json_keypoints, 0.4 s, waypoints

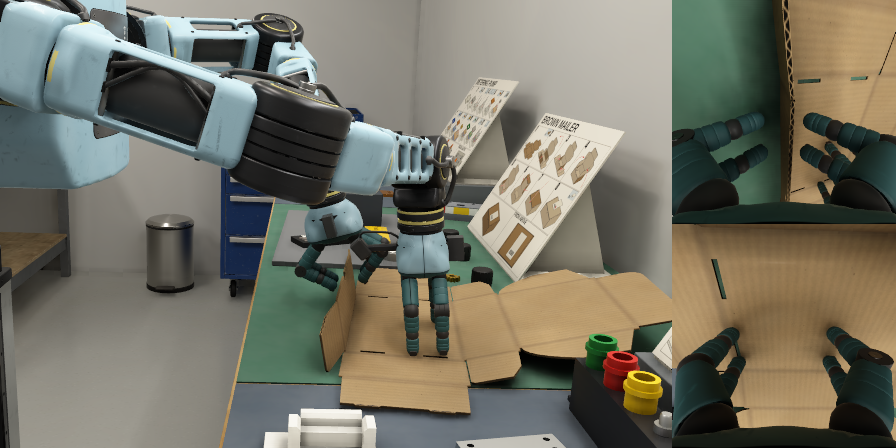R 519 -46 18, 11 -1 -99, 14 99 0, 91, tips 19 -54 131, 19 53 131, -19 54 132, -19 -54 132. L 435 89 28, 30 -5 -95, 94 -16 31, 33, tips 19 24 109, 19 -25 110, -19 -24 108, -19 24 109. Base. Camera 313 -927 357, 9 97 -22, 100 -8 4
{"right": {"points": [506.3, -44.3, 137.5, 511.4, -100.6, 18.1, 526.9, 8.9, 18.3], "thumb": [18.7, -54.3, 131.0], "index": [18.6, 52.5, 131.1], "middle": [-18.6, 53.9, 131.6], "ring": [-18.6, -53.9, 131.6]}, "left": {"points": [398.4, 94.7, 142.5, 459.8, 84.9, 36.5, 410.0, 93.5, 20.2], "thumb": [18.6, 24.3, 109.1], "index": [18.6, -25.0, 109.8], "middle": [-18.6, -23.8, 108.4], "ring": [-18.6, 24.0, 109.0]}, "base": [0.0, 0.0, 0.000]}

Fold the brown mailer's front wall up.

{"right": {"points": [506.3, -42.2, 126.9, 511.4, -105.1, 8.6, 528.8, 13.5, 7.0], "thumb": [19.4, -54.4, 131.1], "index": [18.6, 61.7, 130.1], "middle": [-18.6, 54.3, 131.5], "ring": [-18.6, -54.2, 131.5]}, "left": {"points": [396.3, 95.2, 139.1, 458.2, 85.2, 33.4, 408.7, 93.7, 16.8], "thumb": [18.6, 24.4, 109.1], "index": [18.6, -24.8, 109.5], "middle": [-18.6, -23.9, 109.4], "ring": [-18.6, 23.6, 109.2]}}
